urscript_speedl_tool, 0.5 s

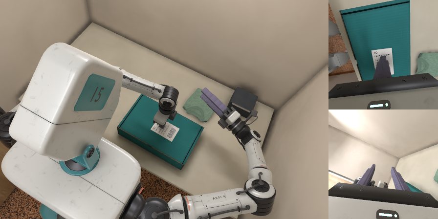R 265 891 560, -68 -6 73, 16 96 23, 60. L 107 1077 494, -1 100 0, 49 0 87, 0. Base. Camera 1179, 9 88 47, 99 -11 0

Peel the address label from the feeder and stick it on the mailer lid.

speedl(in_tool([0.023, -0.002, -0.012, -0.02, 0.05, -0.03]), a=5) # right
rq_move(136) # right
speedl(in_tool([-0.001, 0.000, 0.012, -0.01, -0.01, 0.00]), a=5) # left
rq_move(175) # left
set_base([0.000, 0.000, 0.000])
